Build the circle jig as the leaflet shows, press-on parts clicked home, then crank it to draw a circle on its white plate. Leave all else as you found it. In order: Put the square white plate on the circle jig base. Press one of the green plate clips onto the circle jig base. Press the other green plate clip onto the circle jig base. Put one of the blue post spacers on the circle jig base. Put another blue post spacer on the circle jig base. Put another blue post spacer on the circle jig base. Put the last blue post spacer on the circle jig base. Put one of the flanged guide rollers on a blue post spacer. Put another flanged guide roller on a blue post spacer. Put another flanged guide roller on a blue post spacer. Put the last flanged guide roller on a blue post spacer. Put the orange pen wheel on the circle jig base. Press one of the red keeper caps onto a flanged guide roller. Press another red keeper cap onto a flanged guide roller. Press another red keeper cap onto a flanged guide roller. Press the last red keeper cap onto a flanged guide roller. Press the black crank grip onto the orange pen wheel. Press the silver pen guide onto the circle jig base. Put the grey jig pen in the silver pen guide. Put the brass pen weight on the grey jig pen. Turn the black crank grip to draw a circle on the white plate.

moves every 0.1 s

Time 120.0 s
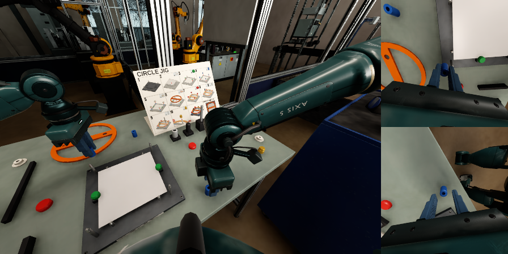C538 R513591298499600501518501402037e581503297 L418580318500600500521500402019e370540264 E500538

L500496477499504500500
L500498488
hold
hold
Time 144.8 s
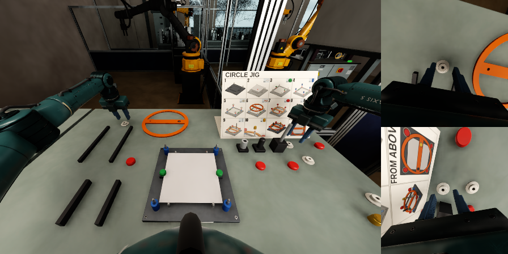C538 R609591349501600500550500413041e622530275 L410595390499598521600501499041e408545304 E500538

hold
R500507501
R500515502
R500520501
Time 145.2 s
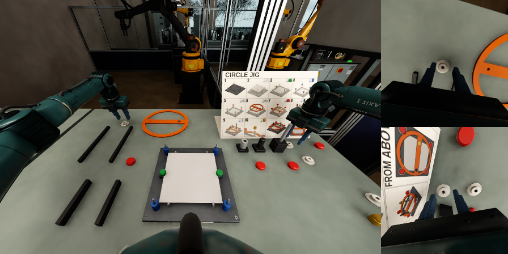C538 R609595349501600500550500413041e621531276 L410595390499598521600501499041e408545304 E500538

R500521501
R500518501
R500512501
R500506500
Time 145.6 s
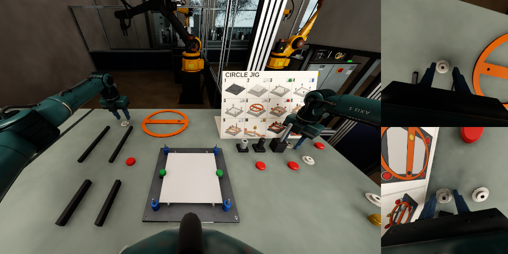C538 R609602350501600500550500413041e621534277 L410595390499598521600501499041e408545304 E500538

hold
hold
R500502500500501500460
hold
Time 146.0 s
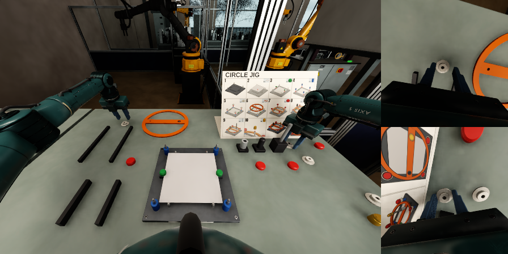C538 R609602350501600501549500413032e621534277 L410595390499598521600501499041e408545304 E500538

R500502499
hold
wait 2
R500500499
R500488500
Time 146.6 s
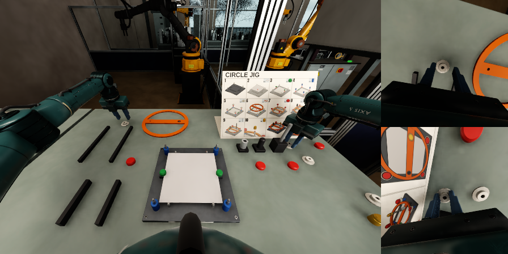C538 R609602350501600500549500413023e621534277 L410595390499598521600501499041e408545304 E500538

R500473501500499500500
R500458500e499483499
R500450500
R496447499
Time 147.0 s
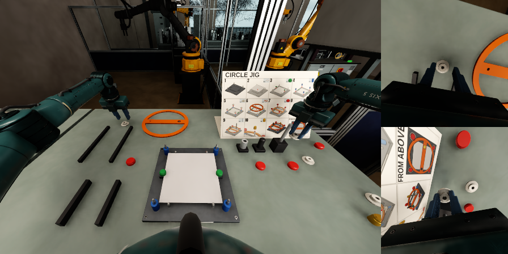C538 R609585350500600501550500413023e621528276 L410595390499598521600501499041e408545304 E500538

R490448498
R478455497
R466464495
R456479493
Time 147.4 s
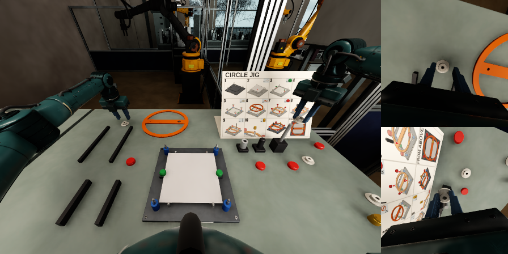C538 R600566348501600501550500413023e619521276 L410595390499598521600501499041e408545304 E500538

R450493491
R448505490e492494508
R449513491500501501500e491496510
R448515491e489498513
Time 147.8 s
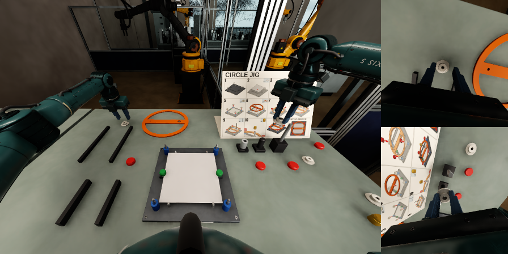C538 R578566345501600501550500413023e615519280 L410595390499598521600501499041e408545304 E500538

R448515491e486497515
R449515491e483497517
R449515491e481499519
R449514491e478498520
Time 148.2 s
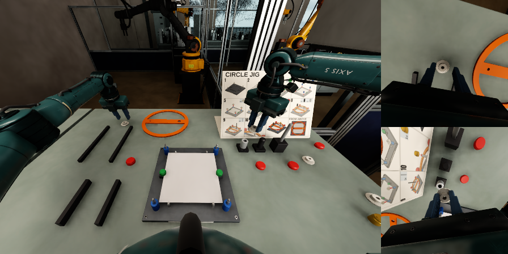C538 R555573341500600501549500413023e608518288 L410595390499598521600501499041e408545304 E500538

R449514491e475496520
R449515490
R452514491
R462511493
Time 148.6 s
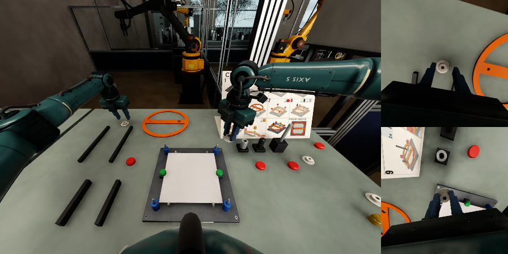C538 R532579336500600501549500413023e596517297 L410595390499598521600501499041e408545304 E500538

R474507496
R487504498
hold
hold
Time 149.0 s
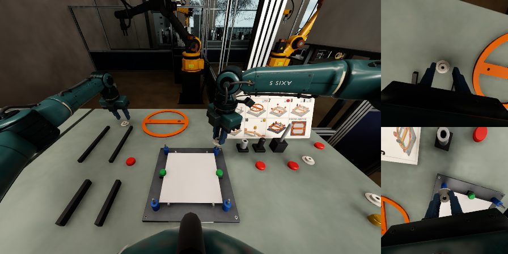C538 R525581335500600501549501413023e591517300 L410595390499598521600501499041e408545304 E500538

hold
hold
R500506501
R499511502500500501500
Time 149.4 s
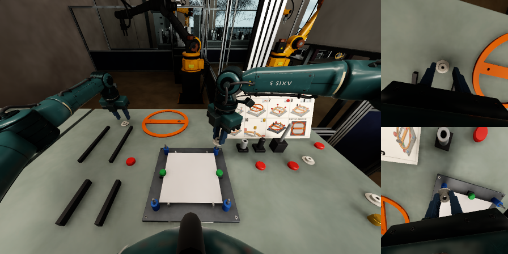C538 R525582336500600501549501413023e591518300 L410595390499598521600501499041e408545304 E500538

R499512501
R500511500
R500511500
R500511500
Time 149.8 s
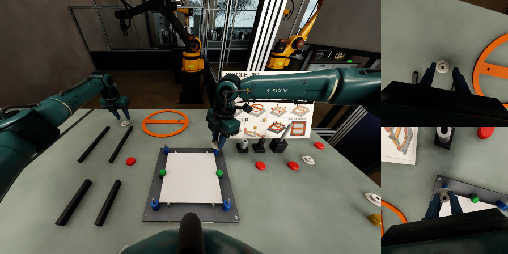C538 R525587336499600501549501413023e591520301 L410595390499598521600501499041e408545304 E500538

R500511500
R500510499
R500506499
hold
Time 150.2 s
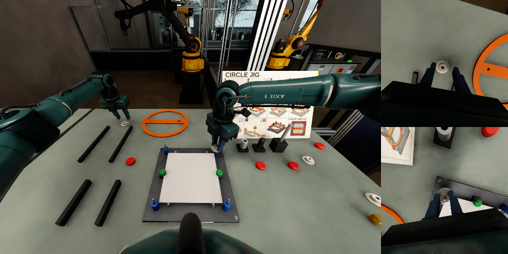C538 R525591336499600501549501413023e591522301 L410595390499598521600501499041e408545304 E500538

hold
R500500500500500500500
hold
hold
hold
R500500500500500500518
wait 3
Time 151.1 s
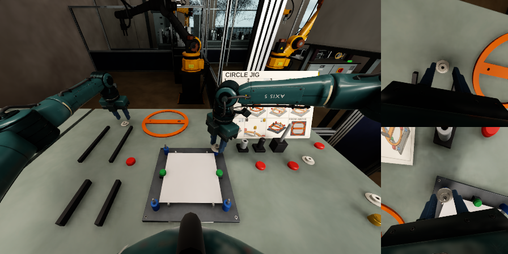C538 R525591336499600501549502413041e591522301 L410595390499598521600501499041e408545304 E500538

hold
hold
R500496500
R500485500499500500500
R504473500
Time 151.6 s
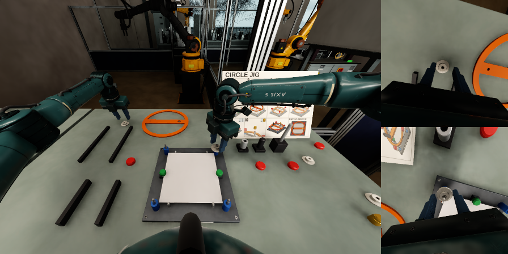C538 R525588336499600500549501413041e591521301 L410595390499598521600501499041e408545304 E500538

R514464499
R527466497
R540479496
R549492496
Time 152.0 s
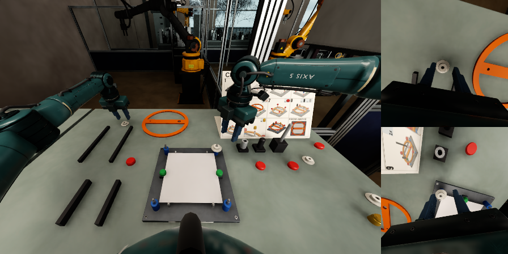C538 R536575335499600501549501413041e600517294 L410595390499598521600501499041e408545304 E500538

R553498496e535504472
R554500496e533504470
R553500496500500499500
R553500496
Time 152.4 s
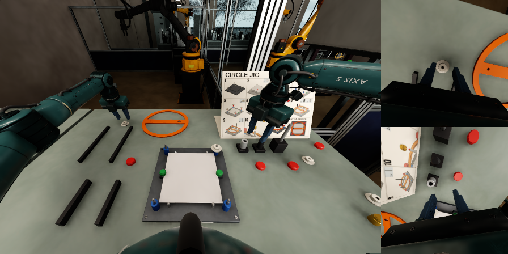C538 R560574333499600501549501413041e615520281 L410595390499598521600501499041e408545304 E500538

R553501496
R554500496
R553500496
R553500496
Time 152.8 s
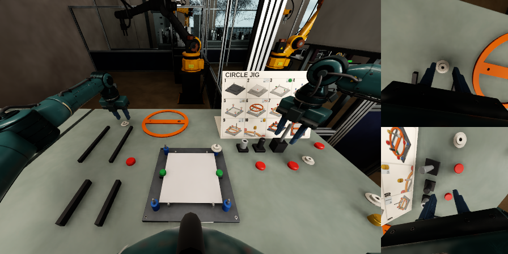C538 R583575331499600501549501413041e625526268 L410595390499598521600501499041e408545304 E500538

R553501496
R553504496e511508476
R550512495
R544523496500500499500
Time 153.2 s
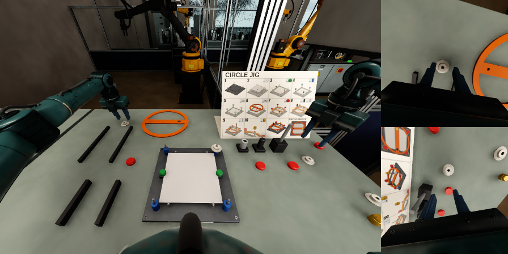C538 R607577329499600501549501413041e630530258 L410595390499598521600501499041e408545304 E500538

R532535497
R520539499
R509533500
R502522500
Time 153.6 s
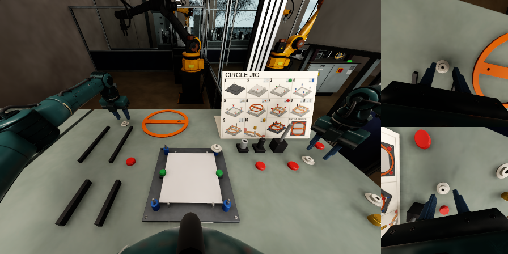C538 R616592328500600500549500413041e631535255 L410595390499598521600501499041e408545304 E500538

R500510500
hold
R500500500
hold
R499503500
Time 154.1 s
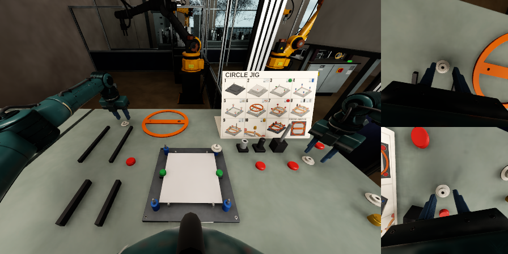C538 R617595328500600500549500413041e631536255 L410595390499598521600501499041e408545304 E500538

R499510502
R499516502
R500517501
R500513500
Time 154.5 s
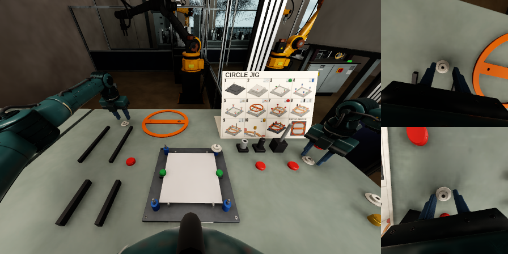C538 R616601329500600500549500413041e631537256 L410595390499598521600501499041e408545304 E500538

R500506500
hold
hold
R500502500500500500460
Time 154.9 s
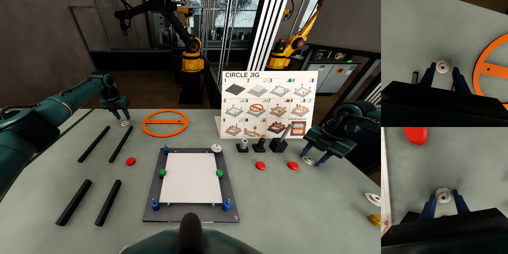C538 R616602329500600501549500413039e631537256 L410595390499598521600501499041e408545304 E500538

hold
hold
hold
hold
hold
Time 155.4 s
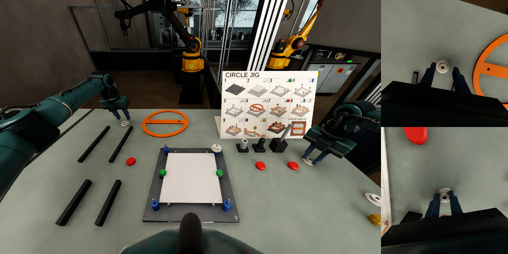C538 R616602329500600500549500413023e631537256 L410595390499598521600501499041e408545304 E500538

R501497500
R501484500
R494471498
R479468494500498500500e500491497
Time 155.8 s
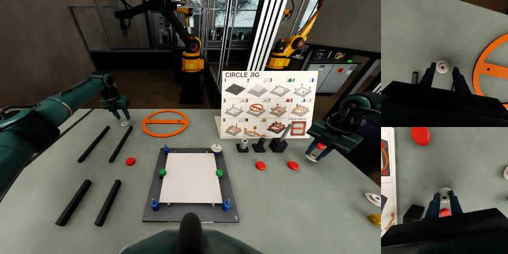C538 R614594328500600501550501413023e631536255 L410595390499598521600501499041e408545304 E500538

R465474490500496500500
R454485487499495500500
R449494485499495500500
R448498484500494501500
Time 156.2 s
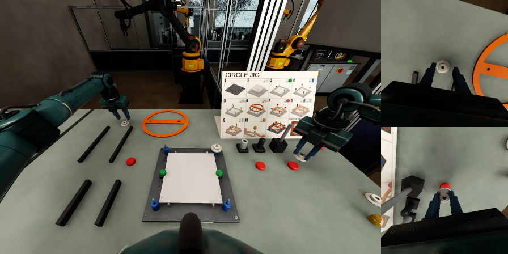C538 R594588322501600501556500417023e631533256 L410595390499598521600501499041e408545304 E500538

R448497484500494501500
R447497484499494501500e492490519
R447497484500494501500e489486522
R447497484500495501500
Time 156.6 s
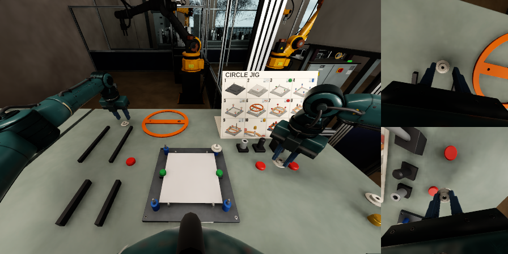C538 R571586315500600501564501423023e627529264 L410595390499598521600501499041e408545304 E500538

R448497484500495501500
R447497484500494501500
R447497484500494501500
R447498484499494501500e468483536
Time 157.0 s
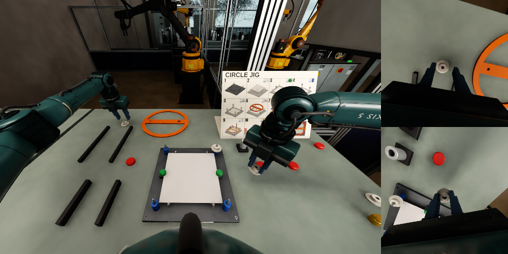C538 R547585308499600501570501429023e618524278 L410595390499598521600501499041e408545304 E500538

R447497485499494500500
R447497485500494500500
R447497484500495501500
R448497484500495501500e454486528
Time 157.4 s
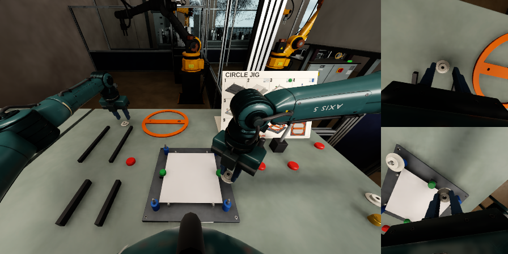C538 R524584301500600500576500435023e600517294 L410595390499598521600501499041e408545304 E500538

R447497485500494501500
R447497485500494501500
R447497484500494501500
R448497485500494501500
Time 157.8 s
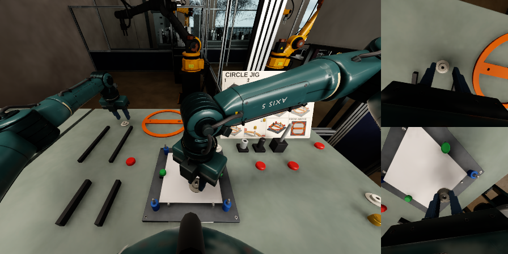C538 R500582294499600500582501442023e576513304 L410595390499598521600501499041e408545304 E500538

R448497485500495501500e445494508
R449497485500495501500e446495503
R454497486500495501500e452498500 L500500500
R464497489500496501500
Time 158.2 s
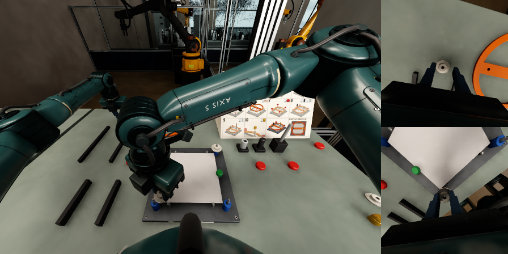C538 R479581287499600500586501448023e553511306 L410595390499598521600501499041e408545304 E500538

R477498493500497501500
R490499497
R498500500
R500500501500500500500
